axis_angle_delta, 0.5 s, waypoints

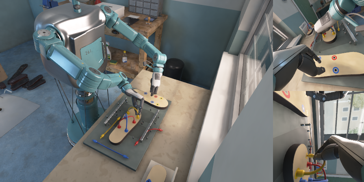R 528 -140 80, 36 -65 -67, 93 24 26, 0, tips 15 42 126, 16 56 127, 6 45 63. L 527 64 74, -13 -7 -99, -50 86 0, 9, tips 15 -30 125, 16 -64 126, 7 -44 75. Base. Camera 806 -745 817, -33 68 -65, 89 46 3

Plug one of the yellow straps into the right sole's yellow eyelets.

right position: -0.2 -0.1 -0.4; thumb: 0.1 1.4 -0.5; index: 0.3 -1.7 -0.6; middle: 0.0 0.0 0.0
left position: 0.0 0.1 0.0; gripper: 0.9; thumb: 0.0 0.1 0.0; index: 0.0 0.0 0.0; middle: 0.0 0.0 0.0
base: 0.0 -0.1 0.0
